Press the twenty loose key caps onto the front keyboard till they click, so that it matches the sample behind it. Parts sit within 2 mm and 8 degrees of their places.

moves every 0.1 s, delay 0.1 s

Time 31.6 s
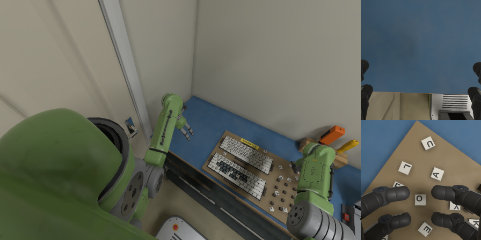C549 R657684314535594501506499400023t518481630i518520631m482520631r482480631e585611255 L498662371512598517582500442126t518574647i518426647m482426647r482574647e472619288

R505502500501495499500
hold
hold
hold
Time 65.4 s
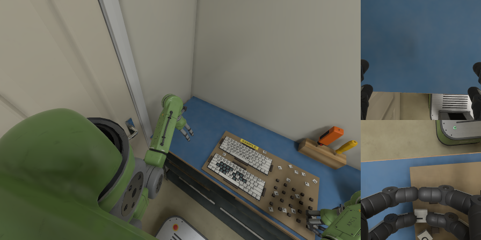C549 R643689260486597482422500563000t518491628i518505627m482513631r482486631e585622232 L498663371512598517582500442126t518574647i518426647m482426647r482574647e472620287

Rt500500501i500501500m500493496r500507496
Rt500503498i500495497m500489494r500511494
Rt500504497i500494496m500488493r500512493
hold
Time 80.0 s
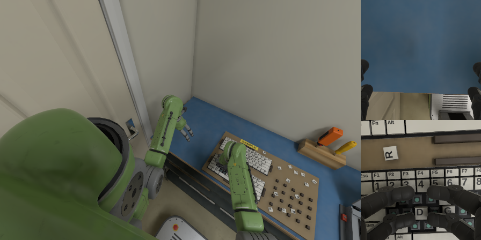C549 R565691331513597518580500440010t518487631i518513631m482513631r482486631e550624243 L499665371512598517582500442126t518574647i518426647m482426647r482574647e472620287

R501503499t500502498i500495497m500496498r500505497
R500505498t500499500i500499499m500499500r500501499
R499507498t500501499i500496498m500496498r500504498
R499508498t500500501i500501501m500500501r500500501
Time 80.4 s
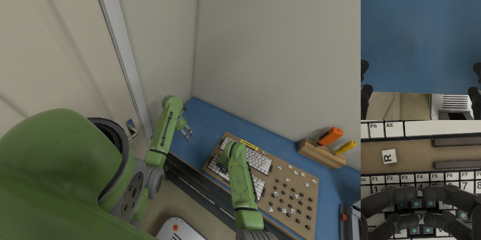C549 R565693331513597518580500440004t518489629i518509629m482510629r482490629e551625243 L499665371512598517582500442126t518574647i518426647m482426647r482574647e472620287

R500509497t500501500i500498500m500498501r500501501
R500508497t500503498i500495498m500496499r500504499
R500508497t500506496i500491495m500492497r500508497
Rt500505497i500493496m500493498r500507498
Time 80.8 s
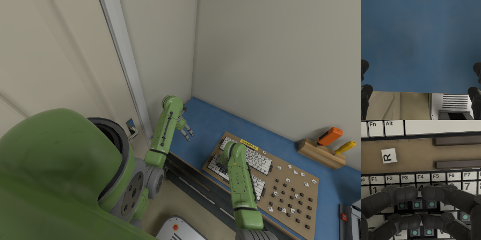C549 R565693332513597518580501440003t518490630i518508629m482509628r482492628e551625244 L499665371512598517582500442126t518574647i518426647m482426647r482574647e473620288

Rt500498503i500505503m500504505r500496505
Rm500505506r500495506
Rt500498502m500506506r500494506
R500502497m500506507r500493507
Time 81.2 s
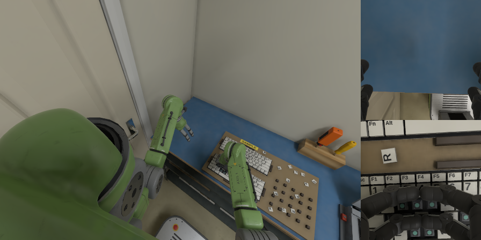C549 R565694332513597518580501440001t518491630i518508630m482507627r482494627e551625244 L499665371512598517582500442126t518574647i518426647m482426647r482574647e473620288

R500493497m500507507r500492507
R501484503500499499500t500494500i500506500m500513506r500486506
R503478514501498499500t500491500i500509500m500514502r500485502
R506482528500496500500m500506498r500494498
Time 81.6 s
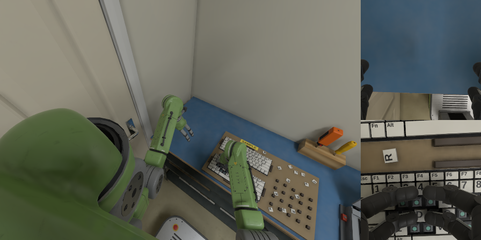C549 R565690332513598518580500440006t518489631i518511631m482513633r482486633e551624244 L499665371512598517582500442126t518574647i518426647m482426647r482574647e472620287

R509490543500493500500m500501497r500500497
R509499545500493500500
R507509536501495500500m500499499e506482537 Le500501501
R505511521501497500500r500501499
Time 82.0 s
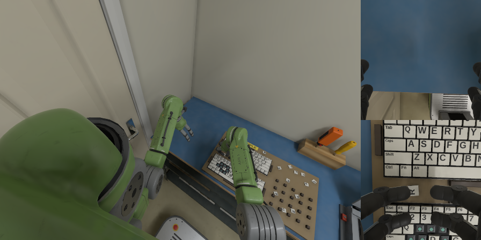C549 R568686348512598518585499447021t518481631i518519631m482519631r482480631e553617261 L499664371512598517582500442126t518574647i518426647m482426647r482574647e472620287

R502505506
hold
R500499497
hold
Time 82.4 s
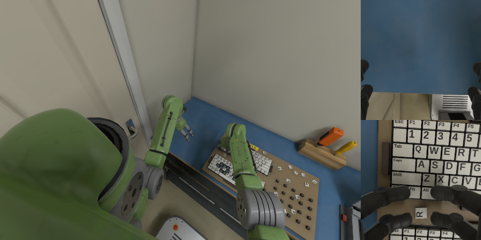C549 R569689353511598518586500449021t518481631i518519631m482519631r482481631e554614266 L498665370512598517582500442126t518574647i518426647m482426647r482574647e472620286

hold
hold
hold
R500500499
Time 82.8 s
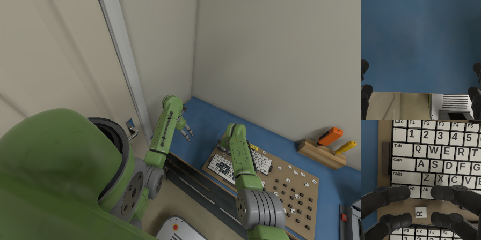C549 R569689354511598519586500449021t518481631i518519631m482519631r482481631e554614266 L498665371512598517582500442126t518574647i518426647m482426647r482574647e472620287

hold
hold
hold
hold
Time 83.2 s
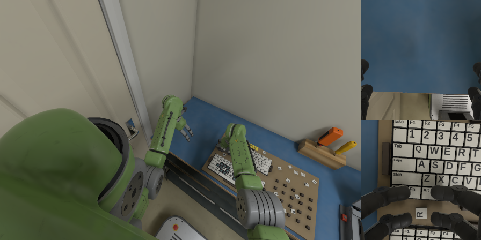C549 R569690354511598519586500449021t518481631i518519631m482519631r482481631e554614266 L498665371512598517582500442126t518574647i518426647m482426647r482574647e472620287

R500502498501499500500
R499504496
R499506496
R499506497500500500500
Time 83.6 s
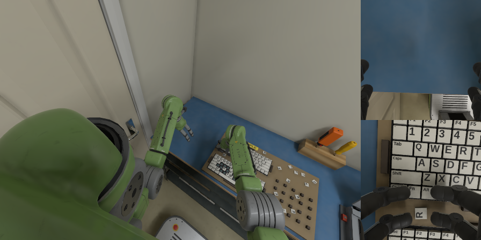C549 R569691353511597520587500450021t518481631i518519631m482519631r482481631e554615265 L498665371512598517582500442126t518574647i518426647m482426647r482574647e472620287

R500507498
R500506499t500503500i500497500m500497499r500503500
R500504499t500505500i500495500m500494499r500505500
R500501499i500495500
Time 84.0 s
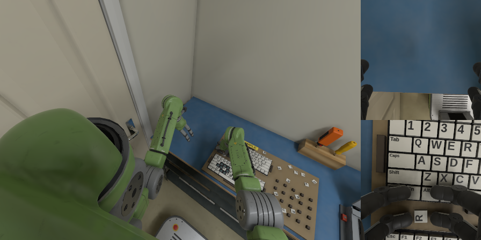C549 R569694353511597519587500450019t518483630i518518631m482518631r482483631e554616266 L498665371512598517582500442126t518574647i518426647m482426647r482574647e472620287

Rt500504500i500495500m500495500r500505500
Rt500503500i500495500m500495500r500505500
Rt500503500i500496500m500501500r500500499
Rt500503500m500501500r500500499
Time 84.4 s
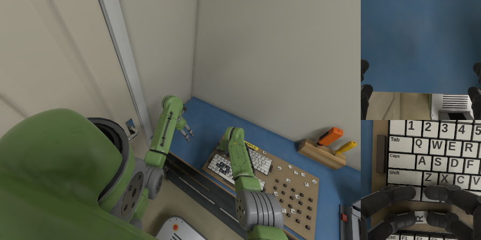C549 R569694353511597520587500450008t518488631i518512631m482514631r482486631e554616266 L498665371512598517582500442126t518574647i518426647m482426647r482574647e472620287

Rt500499499i500498499m500496498r500504498
Rt500500498i500496497m500493497r500507497
R501498499
R501496499t500501499
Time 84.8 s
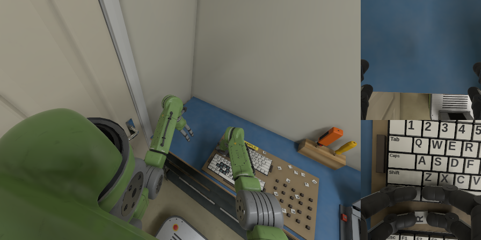C549 R569694353511597519587500450003t518489629i518508629m482514631r482486630e554616266 L498665371512598517582500442126t518574647i518426647m482426647r482574647e472620287

R500491499m500493497r500507497
R500487498t500501499i500498499m500492496r500508496
R500490498t500502499i500498499m500491496r500509496
Ri500497499m500491495r500510495
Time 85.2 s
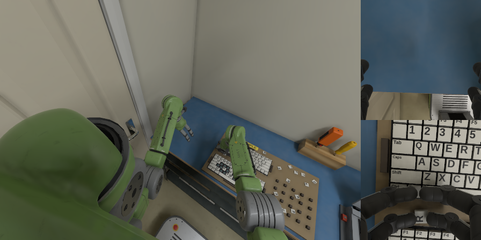C549 R569690353511597520587500450000t518489628i518506627m482514631r482486631e554615265 L498665371512598517582500442126t518574647i518426647m482426647r482574647e472620287

Ri500497499m500490495
Rt500502499i500497498m500489494r500511494
Rr500512494
Rt500501500i500500499m500491496r500509496
R500499498t500497502i500505503m500496498r500504498
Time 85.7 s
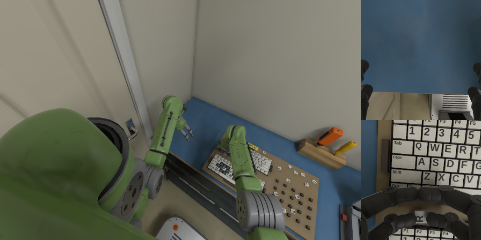C549 R569690353511597520587500450000t518491628i518504627m482514631r482486631e554615265 L498665371512598517582500442126t518574647i518426647m482426647r482574647e472620287

R500498497
Rt500498501i500502501m500494497r500506497
Rt500502499i500496498m500490495r500510495
Rt500504498i500493496m500488494r500512494
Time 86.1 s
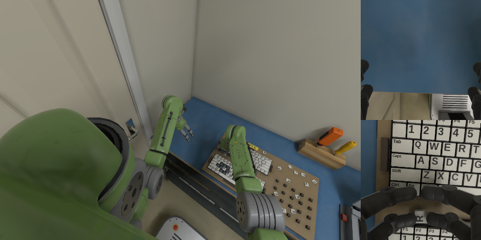C549 R569690353511597520587500450003t518488629i518508629m482514631r482486631e554615265 L498665371512598517582500442126t518574647i518426647m482426647r482574647e472620287

Rt500504498
R501496497500504500500i500497498
R502491494500510500500t500500499i500501500m500491495r500509495
R502488489500519500500t500497502i500505503m500496498r500504498
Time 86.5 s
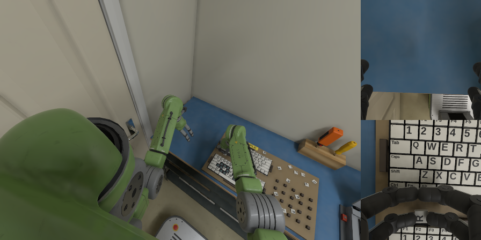C549 R569689352512597519584500446000t518491628i518504627m482514631r482486631e554615264 L498665371512598517582500442126t518574647i518426647m482426647r482574647e472620287

R503490482500529500500
R504492479500536500500t500499501i500502501m500494497r500506497
R504495478499538500500t500503498i500496498m500491495r500510495
R503497479499537500500t500504497i500494496m500488493r500512493
